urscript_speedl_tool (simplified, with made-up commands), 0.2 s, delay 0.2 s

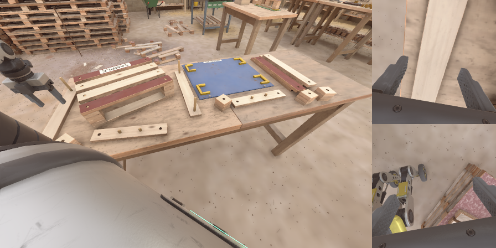R 444 121 -65, 0 100 0, 88 0 -48, 110. L -588 366 411, -1 100 0, 97 1 23, 75. Base. Head 29 52. Camera 433, 0 78 62, 100 0 0

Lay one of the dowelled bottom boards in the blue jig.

right: speedl(in_tool([0.000, 0.000, 0.000, 0.00, 0.00, 0.00]), a=5)
right: rq_move(0)
left: speedl(in_tool([-0.008, 0.002, 0.083, 0.00, 0.00, 0.00]), a=5)
left: rq_move(81)
set_base([0.000, 0.000, 0.00])
set_head([0.00, 0.00])
